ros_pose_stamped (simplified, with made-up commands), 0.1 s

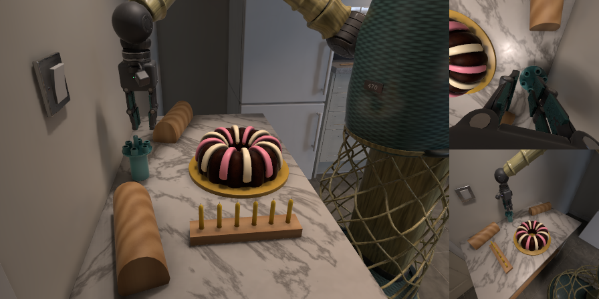R 838 -189 178, 0 -1 -100, 90 -43 0, 30. Base. Camera 1012 528 462, -45 -77 -46, -87 49 2
pose: {position: {x: 0.8381, y: -0.1886, z: 0.1775}, orientation: {x: 0.844, y: 0.536, z: -0.002, w: 0.002}}
gripper: {position: 0.0296}
base: {forward: 0.0000, left: 0.0000, turn_left: 0.000}

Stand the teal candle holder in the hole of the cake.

pose: {position: {x: 0.8651, y: -0.1920, z: 0.1721}, orientation: {x: 0.820, y: 0.572, z: 0.003, w: 0.005}}
